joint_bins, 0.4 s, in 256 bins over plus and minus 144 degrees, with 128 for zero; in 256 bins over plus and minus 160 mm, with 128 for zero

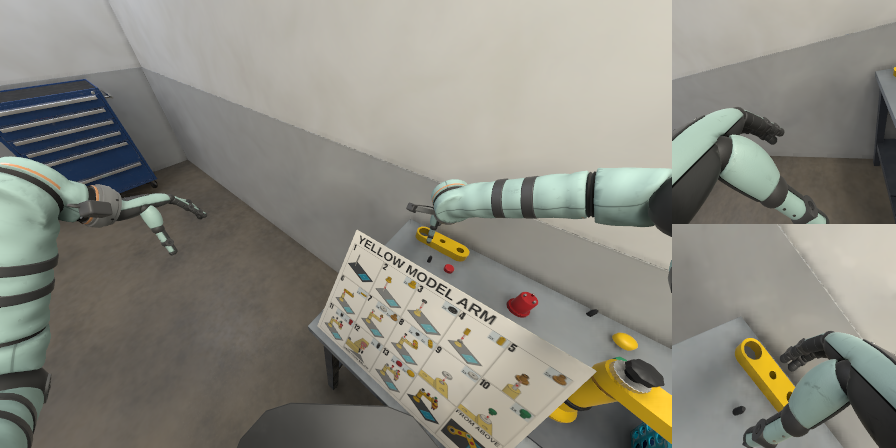R joints 96 57 -110 92 78 -68 121, 581 -270 158, -1 1 -100, 86 -52 -1, 74, tips 12 -4 104, 20 82 105, 6 82 105. L joints 23 49 20 123 114 -121 75, 419 309 309, -3 -42 -91, -100 9 0, 81, tips 13 10 103, 18 -89 104, 3 -90 105. Torso joints 298. Base. Head 2 40. Camera 115 3 631, 72 2 -70, 3 -100 0

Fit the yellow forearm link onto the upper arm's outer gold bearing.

121 122 127 109 129 136 120 233 128 128 128 128 128 128 128 128 128 128 128 128 128 128 128 128 255 128 128 128 128 128 128 128 128 128 128 128 128 128 128 128
